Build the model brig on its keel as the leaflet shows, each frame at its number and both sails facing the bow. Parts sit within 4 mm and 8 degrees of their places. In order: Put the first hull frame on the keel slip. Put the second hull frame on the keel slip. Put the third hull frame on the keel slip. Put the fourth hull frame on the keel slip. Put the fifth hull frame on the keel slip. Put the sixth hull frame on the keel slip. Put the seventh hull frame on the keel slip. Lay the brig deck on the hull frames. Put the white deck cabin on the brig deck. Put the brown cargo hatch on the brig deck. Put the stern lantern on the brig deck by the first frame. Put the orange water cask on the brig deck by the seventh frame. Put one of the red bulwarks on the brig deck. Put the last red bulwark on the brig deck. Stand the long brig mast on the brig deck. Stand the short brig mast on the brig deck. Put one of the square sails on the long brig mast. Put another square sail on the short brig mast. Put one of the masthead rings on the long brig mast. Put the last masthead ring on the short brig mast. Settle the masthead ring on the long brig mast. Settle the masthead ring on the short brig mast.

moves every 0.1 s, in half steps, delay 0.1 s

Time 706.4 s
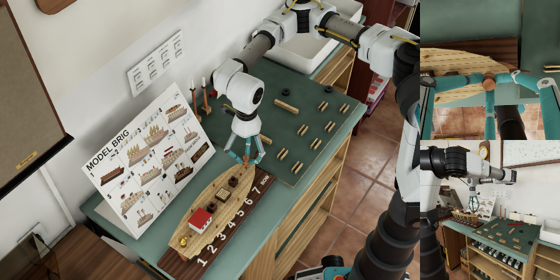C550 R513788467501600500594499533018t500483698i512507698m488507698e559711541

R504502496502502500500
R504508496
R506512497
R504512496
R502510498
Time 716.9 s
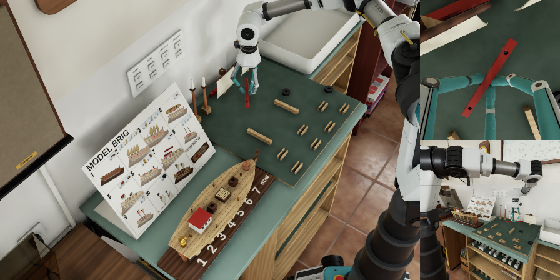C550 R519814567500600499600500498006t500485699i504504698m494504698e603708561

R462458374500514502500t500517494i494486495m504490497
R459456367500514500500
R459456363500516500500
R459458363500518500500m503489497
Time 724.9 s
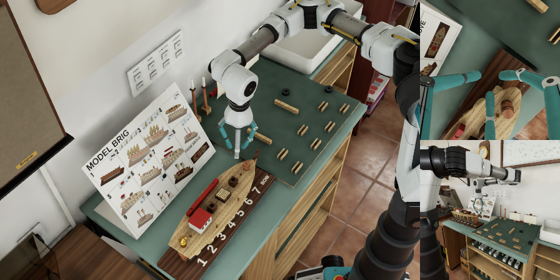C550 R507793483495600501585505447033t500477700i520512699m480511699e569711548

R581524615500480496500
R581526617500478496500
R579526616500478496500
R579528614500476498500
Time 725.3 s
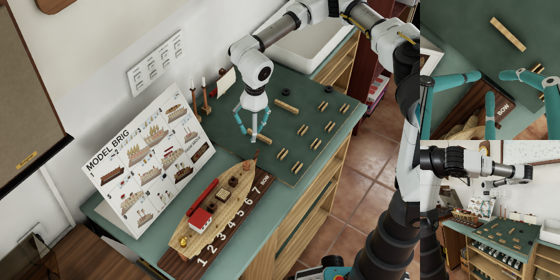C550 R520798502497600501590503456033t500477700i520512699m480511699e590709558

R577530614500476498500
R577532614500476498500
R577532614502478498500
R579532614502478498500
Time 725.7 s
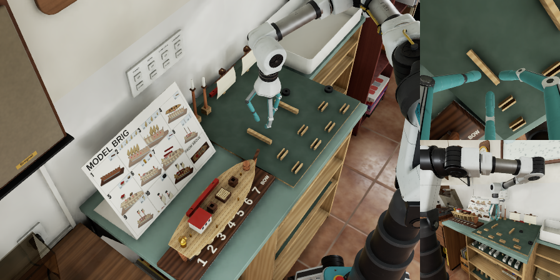C550 R534804524498600500595502470033t500477700i520512699m480511699e613703562

R579532614502480496500
R576532610500482498500e581474498
R572530602500484498500e569482495
R562526585500486498500
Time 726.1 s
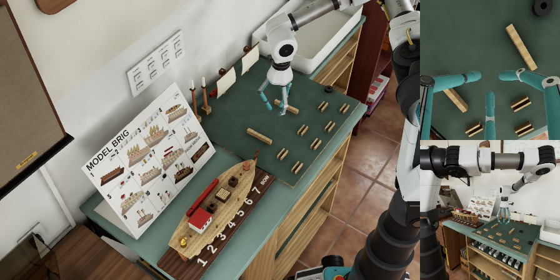C550 R545809540500600500598500480033t500477700i520512699m480511699e624699562

R550518565
R530510539502494500500
hold
hold
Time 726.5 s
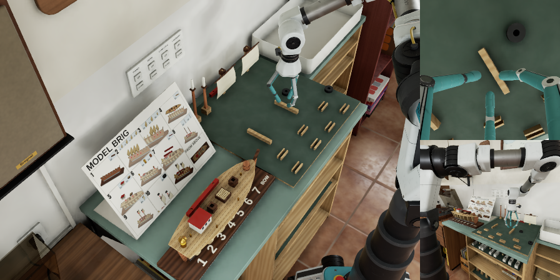C550 R554813553500600500599500486033t500477700i520512699m480511699e632697561

R502498498
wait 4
R500496496
hold
hold
R500512496
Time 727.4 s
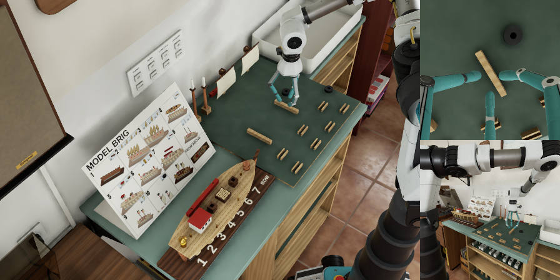C550 R554813554500600501599500486033t500477700i520512699m480511699e632697561

R498526496
R500538496498500500500
R500538496
R500534496
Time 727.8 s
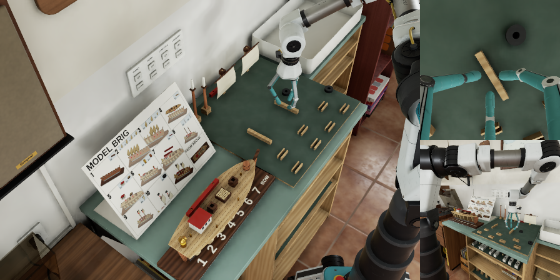C550 R554818553500600500599500486033t500477700i520512699m480511699e629698562

R500526496
hold
hold
hold
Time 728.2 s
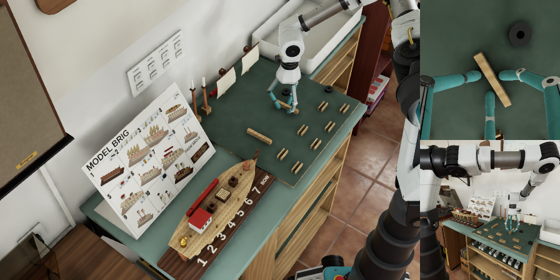C550 R554822553500600500599500486033t500477700i520512699m480511699e627699562

R502498496t500504500i498498500m502499500
Rt500506500i496497500m504498500
Rt500506500i496497500m504498500
Rt500506500i496498500m504498500
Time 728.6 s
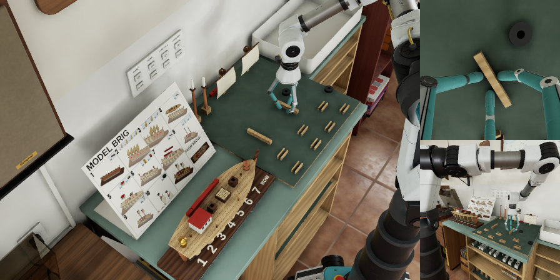C550 R554822553500600500599500486026t500482700i517510699m483510699e627699562

Rt500506500i496498500m504498500
Rt500506500i499500500m504497500
Rt500506500m504497501
Rt500506499m504498500
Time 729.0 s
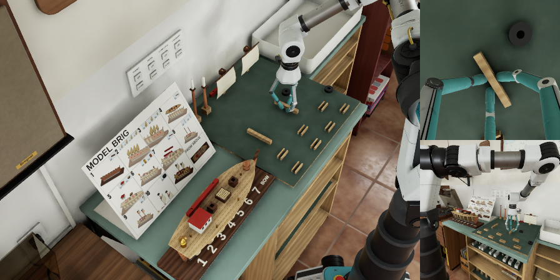C550 R554822553500600500599500486015t500490700i516509700m488507700e628699562

Rt500501500m505497500
Rm505497500
Rt500499500m504497500
Rm505497500
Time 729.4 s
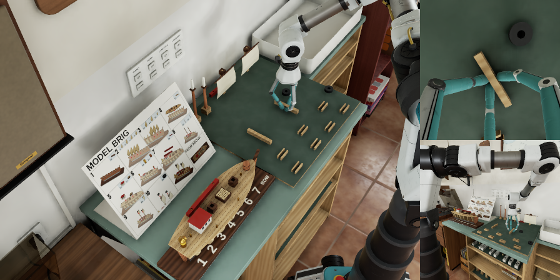C550 R554822553500600500599500486011t500491700i516509700m493504700e627699562

Rt500507497i491495497m508497496
Rt500515494i481489492m517491491
Rt500520492i474485489m524488487
R502496498t500518493m523488488
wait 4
R504494498
hold
hold
Rt500521491i470483486m527486485
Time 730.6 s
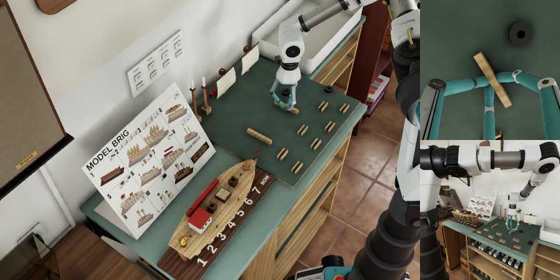C550 R554822553500600500599500486005t500494698i514508699m496501699e628699562

R507494495t500523490i467481484m530484483
R511494493t500524489i466481483m531483482
R517494488
R522494484t500525488
R526494478
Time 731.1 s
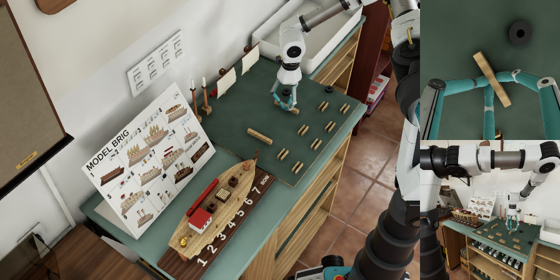C550 R555822552500600500599500487004t500494698i514507699m496500698e629698562

R528494477
R528494477
R528494479
R526494478
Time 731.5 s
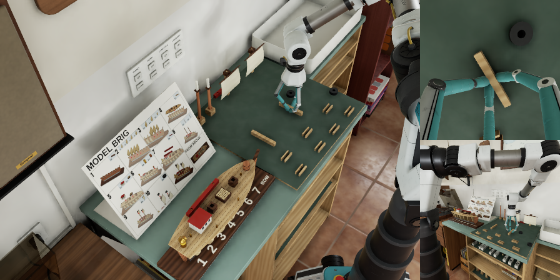C550 R559822550500600500599500486004t500495698i514508699m496501698e631697561

R522494480
R518494484t500519492i474486488m524487487
Rt500506498i491495497m508496497
Rt500499500i501500500m499500500
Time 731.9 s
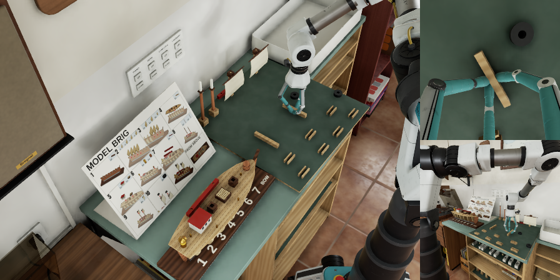C550 R561822548500600500599500486005t500494698i514508699m496501698e632696561

Rt500499500i501501500m499501500
Rt500499500i501501500m499501500
Rt500499499i501501499m499501499
Rt500494500i504503500m494504500
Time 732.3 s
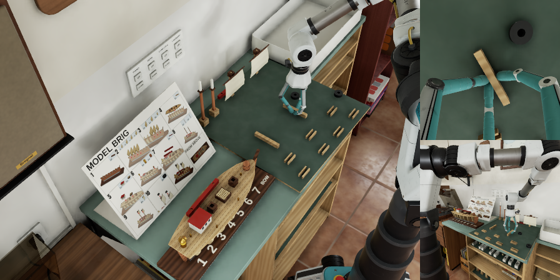C550 R562821547500600500599500486011t500491699i517509699m494501699e633696561

Rt500490500i505504500m489509500
Rt500492501i503503500m491507501
Ri500501500
Ri497499500
